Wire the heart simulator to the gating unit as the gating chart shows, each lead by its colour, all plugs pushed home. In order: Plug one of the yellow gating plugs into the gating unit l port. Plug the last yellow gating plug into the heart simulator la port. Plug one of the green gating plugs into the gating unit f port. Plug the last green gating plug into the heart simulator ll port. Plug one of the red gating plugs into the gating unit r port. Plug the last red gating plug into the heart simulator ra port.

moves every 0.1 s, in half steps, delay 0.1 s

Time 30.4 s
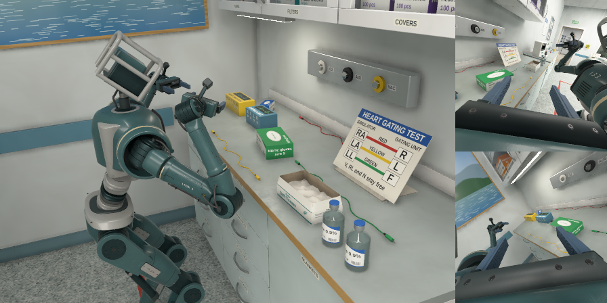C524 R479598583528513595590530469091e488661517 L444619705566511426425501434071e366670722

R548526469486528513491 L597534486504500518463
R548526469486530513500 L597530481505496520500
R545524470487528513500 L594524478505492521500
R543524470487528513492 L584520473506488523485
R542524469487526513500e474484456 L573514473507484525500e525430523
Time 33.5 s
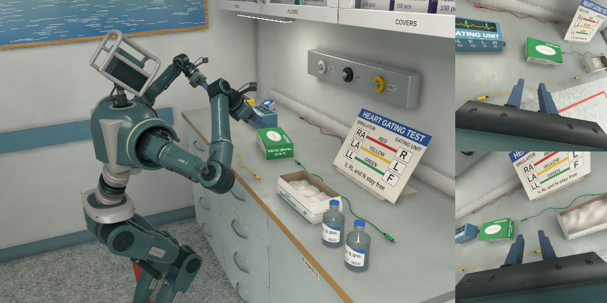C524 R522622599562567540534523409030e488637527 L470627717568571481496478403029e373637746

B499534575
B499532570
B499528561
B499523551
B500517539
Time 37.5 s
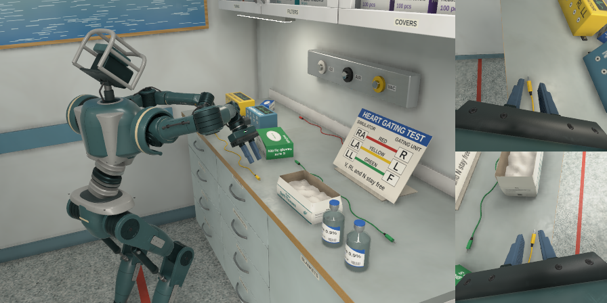C524 R517669601539581456423503437030e479606554 L469674737502573568600497501029e396631722

R499544503e515520507
R499524503 L500500500
hold
hold
hold
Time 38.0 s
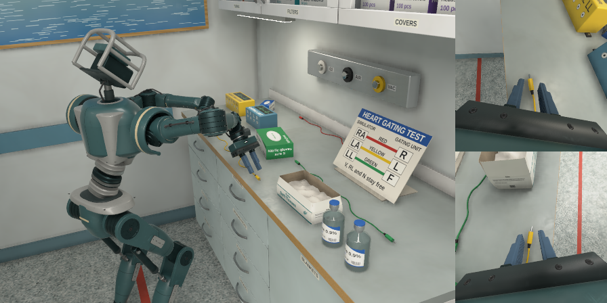C524 R516676601538581456422503437030e481608555 L469675736502574568600497500029e396631722

hold
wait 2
R501510504497502497500 L499512504502498499500
R504522507494506496500 L499524509504496501500
R504530507494506496500 L499530509504496501500
R504526505497504497500 L500526506
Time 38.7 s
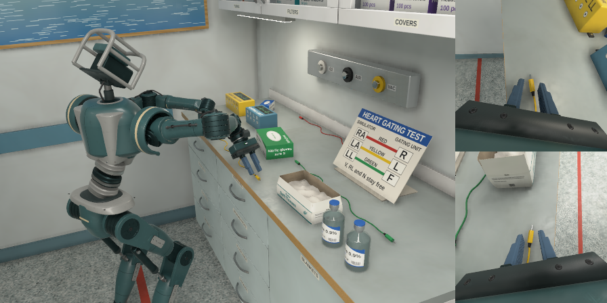C524 R517679602539579453420503440030e485614557 L469679738501572569600497502029e397633721

R501522502 L499522503502498499500
R500518500 L501518502
R500514500 L501512502
hold
L500502500
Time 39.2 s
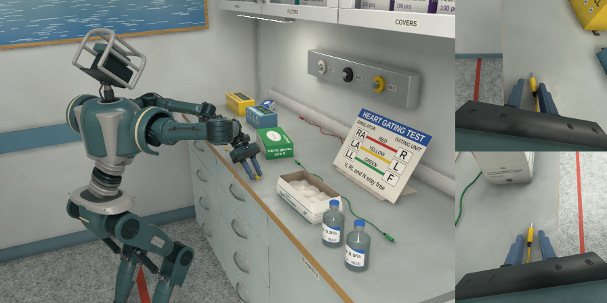C524 R517683602539578452420503440030e486617557 L469683738500571570600497503029e397635720

hold
R500506500500500500470 L500502500500500500471
hold
R501504502
hold
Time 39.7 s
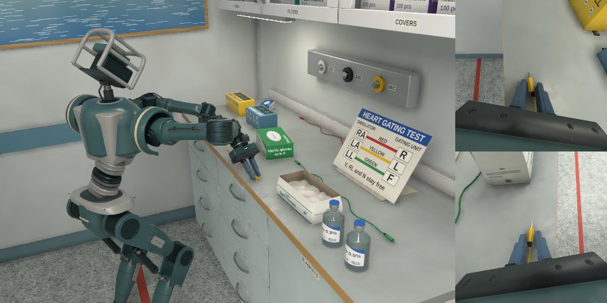C524 R517683602539578451420503440011e486618558 L468683738500571570600496503012e397636720

hold
hold
R503494501 L502490499
R502474499 L502472499
R501444497502498499500 L501446497500502500500
R501418497500496500500e475442489 L499424498
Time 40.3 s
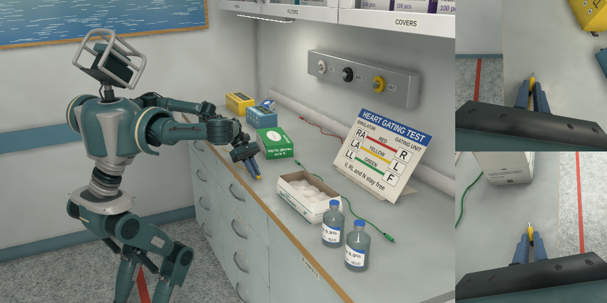C524 R517679602539578452420503440011e485614557 L469679738500571570600497503011e397633721

R503418509500488500500e473426501 L508424497500510500500
R508440529500474500500e480436511 L519438500501522502500
R510460547501464497500e493468511 L528458501501532502500
R512474553501462497500e504496505 L530476500501536502500
R510480554501462497500e508508506 L532488500501536502500
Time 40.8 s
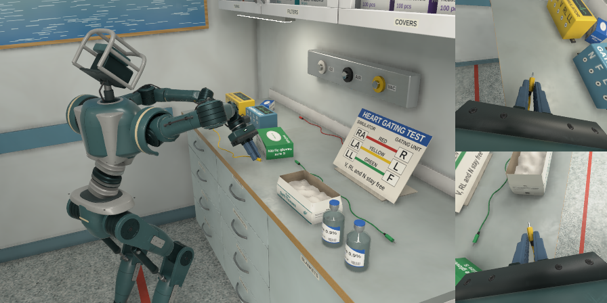C524 R519663610550578463436505423011e481603558 L473664738514571569598498482011e395625723

R511482556501462497500e509506508 L532490500501536502500
R511482556501462496500 L532488500503536501500
R508482554501462497500 L530488500503536501500
R508482554501462497500 L529490498501536502500
R508482554503462497500 L529490498501536502500
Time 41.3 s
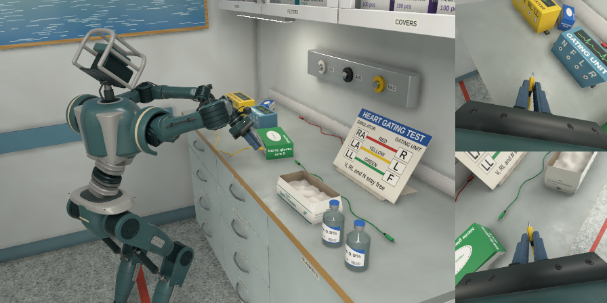C524 R521658624562577482466506406011e483604559 L482661738534571562588500452011e391623726

R507484552501464497500 L527490499501534502500
R506484549501468497500e509518501 L527492497501530502500
R505486540501474497500 L521494499500524500500
R506490530501480497500 L515494499500518500500
R502492518502488499500 L508496499500512500500
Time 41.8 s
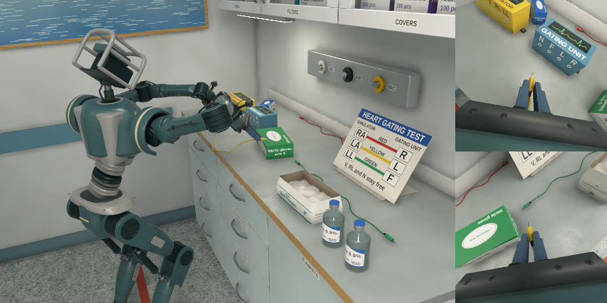C524 R523654635566575499490508401011e485606560 L487659737546571553574501433011e389623729

hold
R501500502500498500500
L500500500
hold
hold
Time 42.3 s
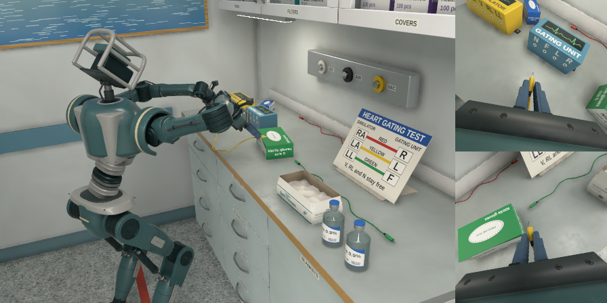C524 R523653636566575502494508400011e485607560 L488658737548571551572502430011e389623729

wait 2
B502501500
B508505502
B517512506
B527519509
B535525512
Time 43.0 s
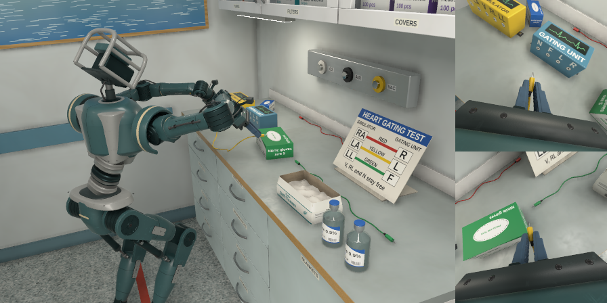C524 R523653645566575503495508400011e486607569 L487658746547571552573502432011e388623736

B542530514
B547534516
B551536517
B552537517
B552537517
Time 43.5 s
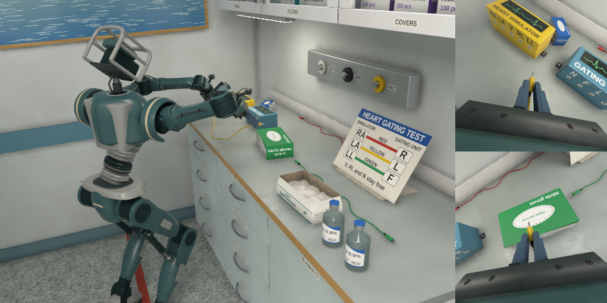C524 R523653684566575506501508400011e490607606 L481658783544571555577502436011e383623767

B550536517
B546533516
B541530514
B535525512
B527519509
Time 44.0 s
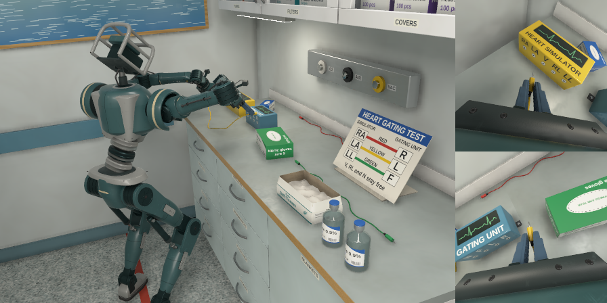C524 R520653721565575510506507400011e492606641 L473659817541571557580501440011e376623796

B518513506
B509506503
hold
hold
hold
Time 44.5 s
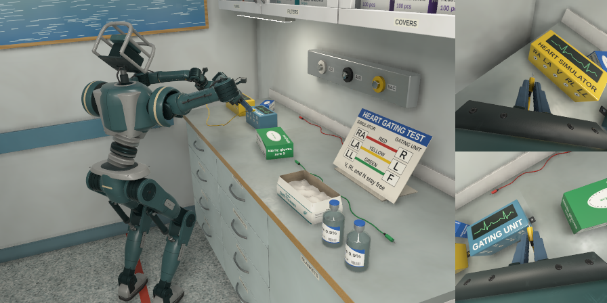C524 R520654728565575511508508401011e492607648 L471658824541571557581502441011e374623802

hold
hold
hold
R492504513498494501500 L503498503500508500500
R483510529497486503500 L506498506501516502500
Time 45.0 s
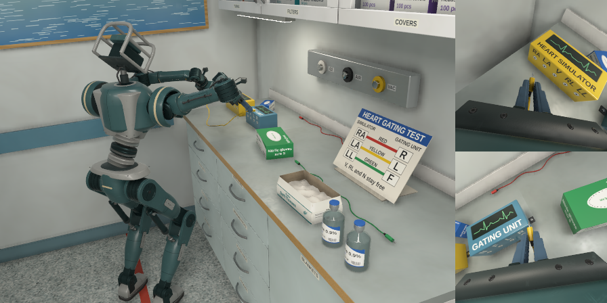C524 R519654729565575511509507401011e492606649 L471658824542571557580502439011e374623802

R469514545497476503500 L512498511501524502500
R459518554498472505500 L515498512501530504500
R459530554496472506500 L515498514501536504500
R468542549496474506500 L513498513503540503500
R486552534499482503500 L513498513503540501500
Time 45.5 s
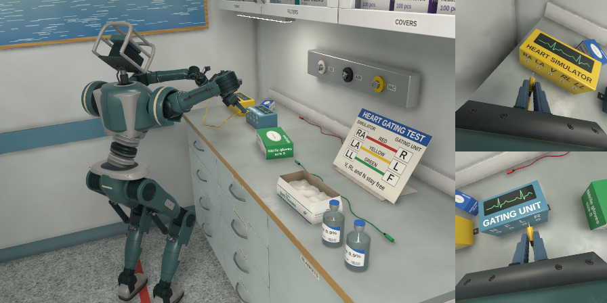C524 R510660742558578522530504405011e494600659 L475658827554572544560505420011e370624805

R504554518 L512500511503538501500
R511550507 L512512511503536501500
R510540505 L516526509503530501500
R507524502 L518544509502520499500
L519554506
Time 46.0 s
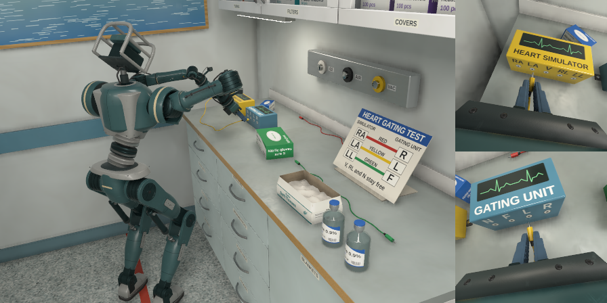C524 R512671745557578524534504406011e496602663 L478663830563572529535507407011e369630806

L515552506500502500500
L512542504
L508524504
hold
hold
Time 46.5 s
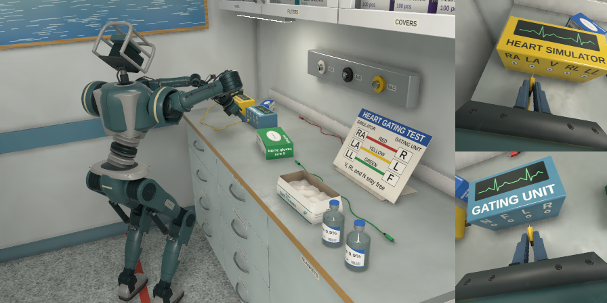C524 R512672745557578524533504406011e496602663 L481672831564572529534507406011e372634804

hold
L500500500
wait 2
L501502502
L504502505
L506504506
L508504506
L508504506
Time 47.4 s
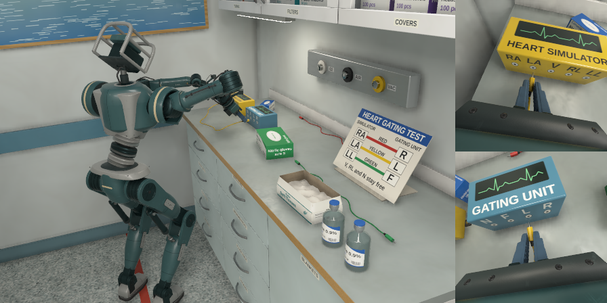C524 R512672745557578524533504406011e496602663 L482672832564572529534507406011e373635803

L508504506
L508504506
L510502505
L512500504
L512498504
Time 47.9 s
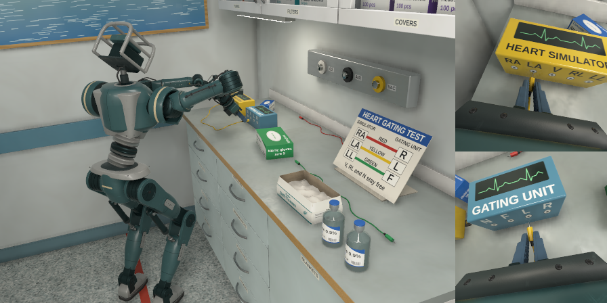C524 R512672745557578524533504406011e496602663 L485673833563572528534507406011e376635801

L511500502
L511498502
L514496504
L515496506
L516498505
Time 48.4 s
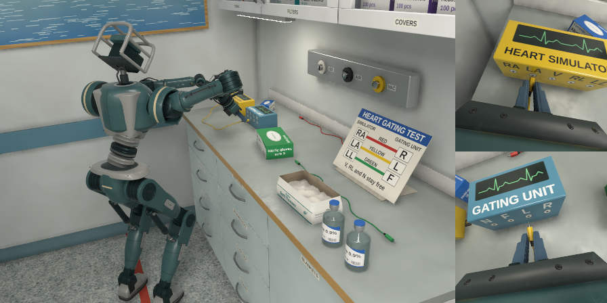C524 R512672745557578524533504406011e496602663 L487673834563573528534507406011e380635797

L516498505502500499500
L519498506
L521498505501502497500
L519498506
L523496507501500497500
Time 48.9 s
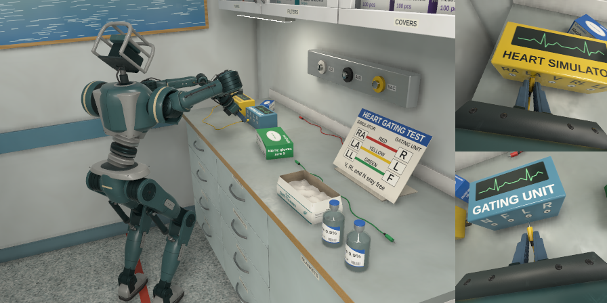C524 R511671744558578524534504406011e496602663 L488673835561574527533507406011e385634793

L500502500500500500500
L496504499
hold
L497502499
hold
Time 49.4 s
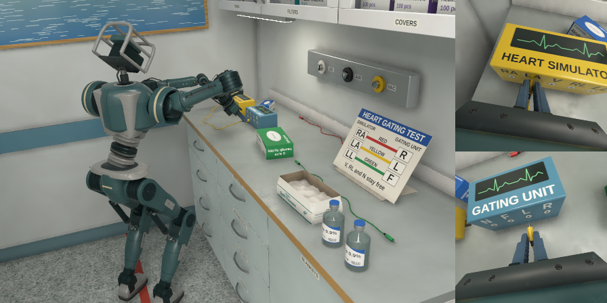C524 R512672745557578524533504406011e497602663 L489673835562574528533507406011e385634793

hold
L493502498
L490502497
hold
hold
hold
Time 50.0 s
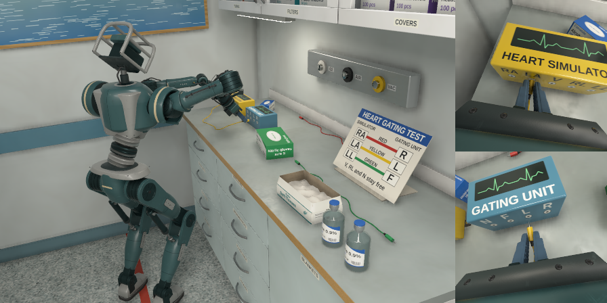C524 R512672745557578524533504406011e496602663 L489673835562573528533507406011e383634794

hold
L497502499
L502502499
L505502502
L510502505
L515502506
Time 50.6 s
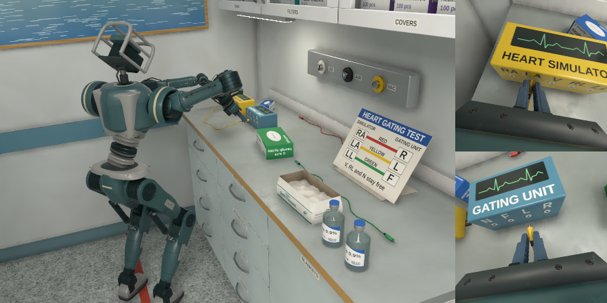C524 R512671744558578524534504406011e496602663 L489673835561575527533507406011e386634791

L517502507
L516504505
L515504506
L503504501500500500500
L503502503501500497500
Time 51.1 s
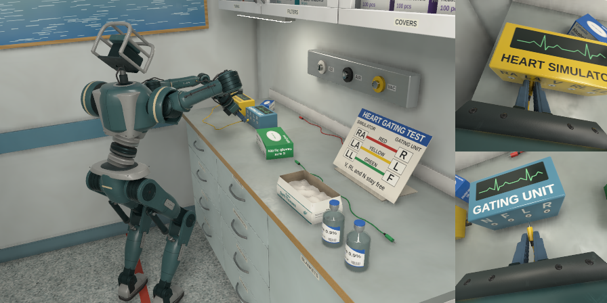C524 R512671744558578524534504406011e496602663 L490674835560576527534506406011e391632786

hold
hold
hold
hold
L505502502503500497500
hold
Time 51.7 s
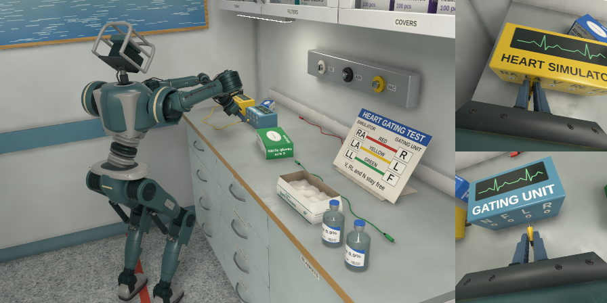C524 R512671744558578524533504406011e496602663 L490674835560575527534507406011e389633789

hold
hold
L503502503501500497517
R505502502
R510502503
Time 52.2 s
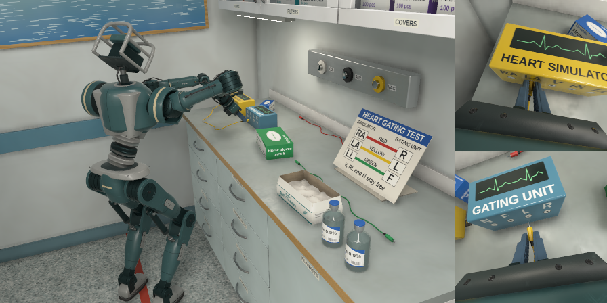C524 R512671744558578524533504406011e496602663 L490674834561574527533507406019e388634790

R511504502500498500500
R511504502 L500502513
R512502504 L501502510
R513502506 L501502508
R511502507
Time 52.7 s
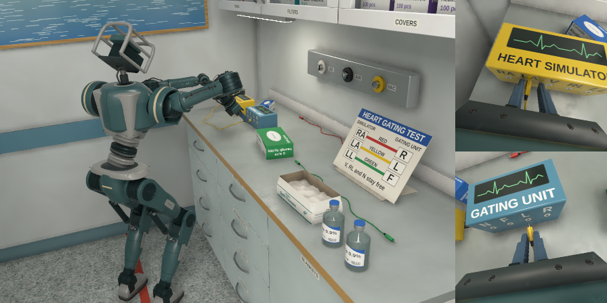C524 R515672745557578525534505406011e497603663 L490674834561574527533507406027e387634790

R510500505 L500502506
R512500504
R515498506
R515498506 L503502503
R517500507
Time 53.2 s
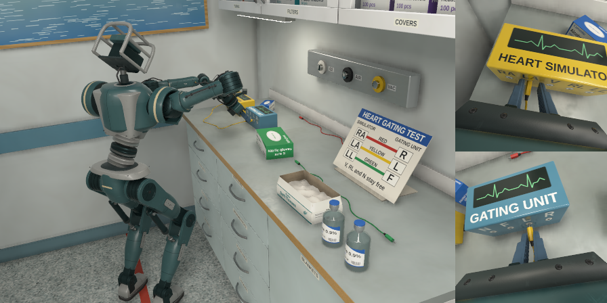C524 R517672746557579524534504406011e497603663 L490674834561574528534507406027e387634790

R517500507
R520500508 L505502502
R522500509501500497500
R527500510501500497500 L507504502499500498500
R529498511501500497500
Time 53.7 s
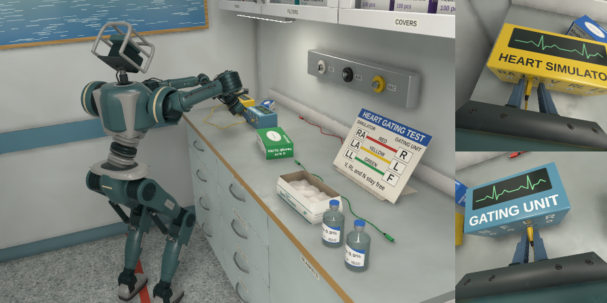C524 R518672746555580524534504406011e497603664 L490674834561574528534507406027e388634789

R527498510
R525498511501500497500
R529498511501500497500
R532498512
R532498512501502497500 L507504502501502497500
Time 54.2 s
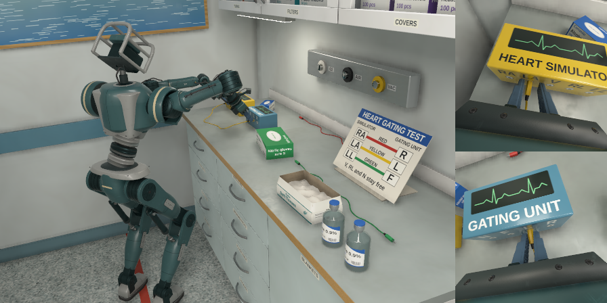C524 R520672747553581523534504406012e497602665 L490674834562574528534507406028e388634789

R529500511
R503504501500500500500 L503504501499500503500
L504504501499498503500
hold
hold
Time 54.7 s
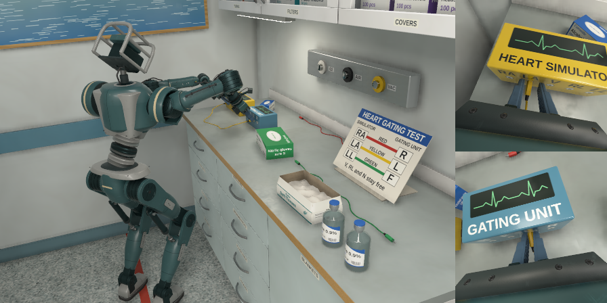C524 R521672747553582522534504406011e497602665 L490674834561574528534507406028e388634790

hold
R501504502
R498504501
hold
hold
R501502502500500500500
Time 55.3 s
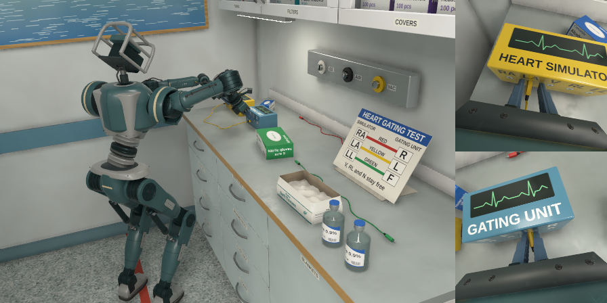C524 R521672747554581522534504406011e497602665 L490674834561574528534507406028e387634790

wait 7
R503502501500500500517
hold
hold
hold
hold
hold
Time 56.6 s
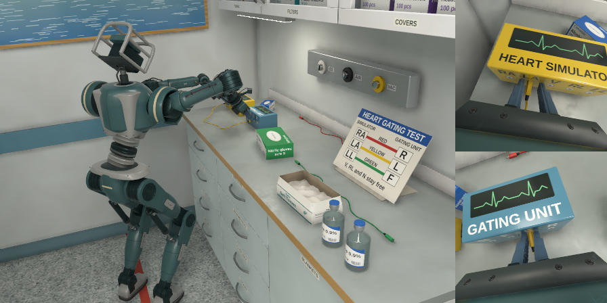C524 R521672747554581522533504406021e497602665 L490674834561574528534507406028e387634790

hold
hold
R500498500 L503500501
R493482498501498502500 L492484496
R487464494 L482466491
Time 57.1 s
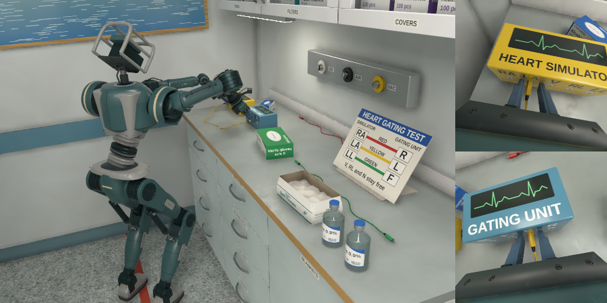C524 R521671747554581523534504406028e497602664 L490673834561574528534507406028e386633792

R484448491 L470450487
R494440487502502499500 L468442486500498500500
R519440483510506499500 L463442490498492501500
R543446479518508498500 L463446496497484499500
R562462477523508499500 L467464507499474496500
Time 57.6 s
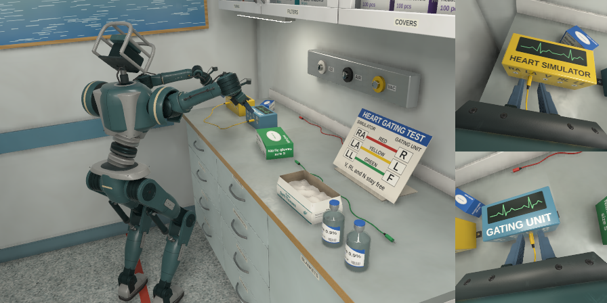C524 R525655743555579528531513406028e495606654 L480657832560573532542506409028e375626802

R565478480522510497500 L474486517499466496500
R555490487518508496500e502566474 L479498524499462496500
R538494493512506498500e495514485 L479498524499462496500
R519494493e494494489 L476496523499462496500
R507498496e497492497 L476498521499462496500
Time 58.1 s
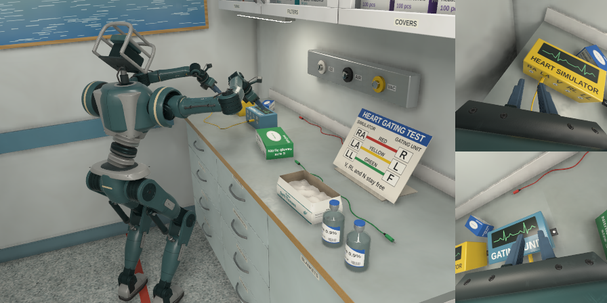C524 R535653740557574535526523406028e495619647 L474656838549572550570503428028e373623803

Re499498498 L477500520499462496500
R500502500 L478500522499464496503
L477496520499466496500
L481498517501470497500
L486498513501476497500
